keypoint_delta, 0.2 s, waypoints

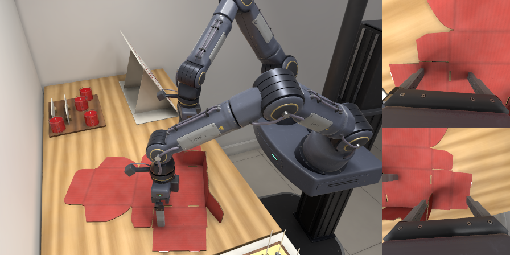R -25 625 849, -12 99 -1, -15 -1 99, 100. L -77 711 606, -1 100 -1, 7 1 100, 109. Base. Camera 726, 0 58 82, 100 0 0

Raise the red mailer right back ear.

R458506496486499538504500460 L502512504503505496502495488 B500500500
